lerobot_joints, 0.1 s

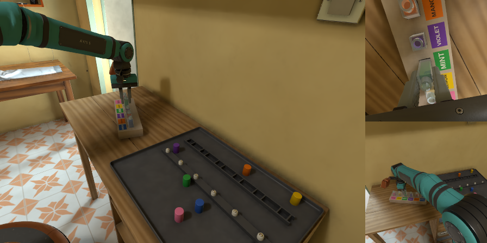R joints -17 9 100 0 71 -48, 707 202 858, 0 -1 -100, -91 41 0, 21. Camera 289 -605 1278, 60 61 -51, 73 -68 5
{"j1.pos": -17.5, "j2.pos": 9.3, "j3.pos": 99.6, "j4.pos": -0.4, "j5.pos": 70.9, "j6.pos": -48.4, "grip.pos": 19}

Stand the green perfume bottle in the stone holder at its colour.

{"j1.pos": -17.4, "j2.pos": 9.8, "j3.pos": 100.9, "j4.pos": -0.3, "j5.pos": 69.2, "j6.pos": -48.4, "grip.pos": 15}
